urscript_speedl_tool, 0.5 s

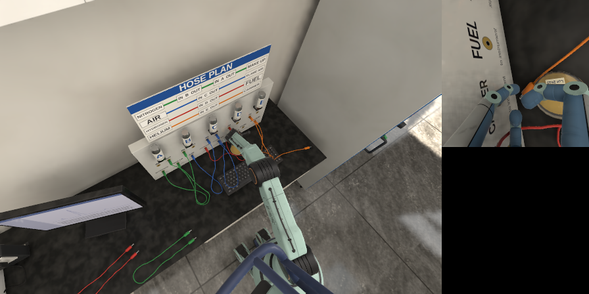R 108 1162 682, 11 86 50, -19 51 -84, 9, tips 0 0 147, 16 9 108, -16 10 108. Base. Camera 1216, 1 89 46, 100 -1 0

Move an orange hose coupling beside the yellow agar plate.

speedl(in_tool([0.007, 0.009, 0.037, 0.00, 0.00, 0.00]), a=5)
rq_move(238)
set_thumb([0.000, 0.000, 0.000])
set_index([0.000, 0.000, 0.000])
set_middle([0.000, 0.000, 0.000])
set_base([0.000, 0.000, 0.000])
